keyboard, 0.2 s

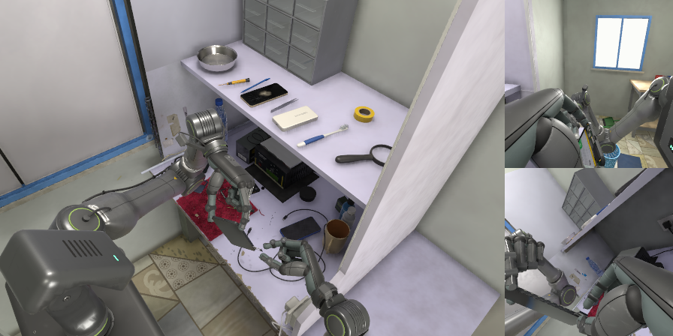R 64 787 457, -91 23 33, 33 -7 94, 3, tips 18 40 148, 19 71 149, 8 52 88, -11 48 79, -25 47 71. L -40 680 479, -12 74 -66, -87 24 42, 45, tips 18 -14 148, 18 -99 149, 8 -54 74, -12 -51 67, -26 -50 61. Camera 1131, 2 72 69, 100 -3 0

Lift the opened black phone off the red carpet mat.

R> a4 s6 L> x15
